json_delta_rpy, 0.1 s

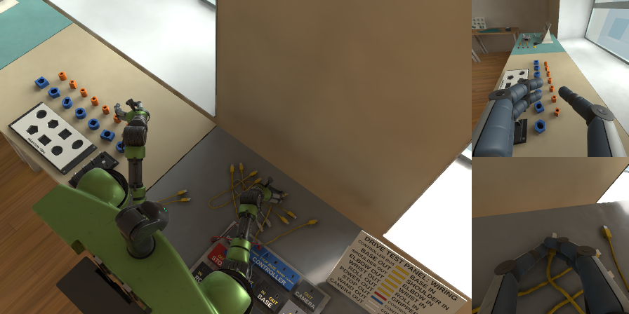R 715 -28 28, 66 -48 -57, -36 -88 33, 0, tips 0 -10 144, 12 -1 143, -12 12 146. L 466 639 341, 15 92 -35, 98 -19 -8, 24, tips 0 21 145, 12 -19 146, -12 -20 147. Base. Camera -120 -361 1762, 42 30 -86, 64 -77 4

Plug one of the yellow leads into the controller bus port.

{"right": {"position": {"x": 9.1, "y": -16.4, "z": 2.0}, "middle": {"middle_x": 0.0, "middle_y": -1.0, "middle_z": -0.4}}}
